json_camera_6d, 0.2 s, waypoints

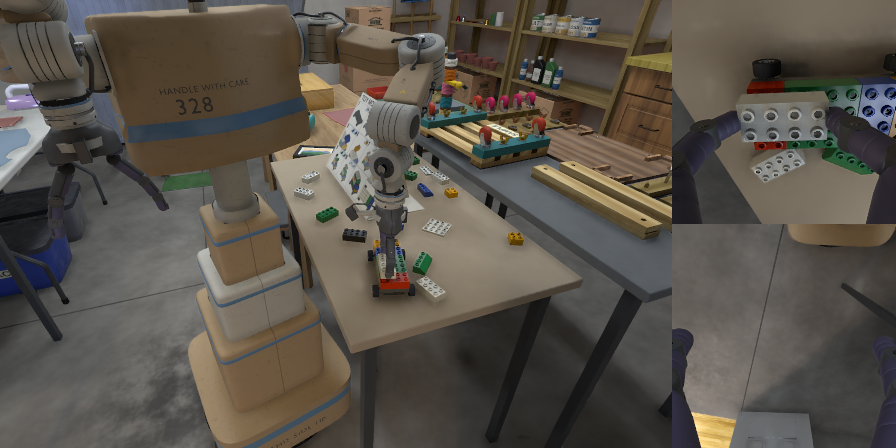R -349 -13 589, 3 84 54, 86 -30 41, 126, tips 0 -74 146, 0 74 147. L 110 82 824, 3 84 54, -1 -54 84, 57, tips 0 36 146, 0 -37 146. Base. Camera 604, -3 -84 -54
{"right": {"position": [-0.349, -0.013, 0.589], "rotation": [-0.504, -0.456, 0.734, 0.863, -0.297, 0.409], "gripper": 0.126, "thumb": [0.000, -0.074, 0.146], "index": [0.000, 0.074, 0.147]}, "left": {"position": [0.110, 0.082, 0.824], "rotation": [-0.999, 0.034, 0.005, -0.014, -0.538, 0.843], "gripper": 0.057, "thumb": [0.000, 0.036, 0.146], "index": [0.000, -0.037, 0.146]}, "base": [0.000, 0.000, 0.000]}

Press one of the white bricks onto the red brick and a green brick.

{"right": {"position": [-0.349, -0.013, 0.589], "rotation": [-0.504, -0.455, 0.734, 0.863, -0.297, 0.409], "gripper": 0.126, "thumb": [0.000, -0.074, 0.146], "index": [0.000, 0.074, 0.147]}, "left": {"position": [0.111, 0.084, 0.827], "rotation": [-0.999, 0.034, 0.011, -0.009, -0.537, 0.844], "gripper": 0.042, "thumb": [0.000, 0.005, 0.136], "index": [0.000, 0.009, 0.128]}, "base": [0.000, 0.000, 0.000]}
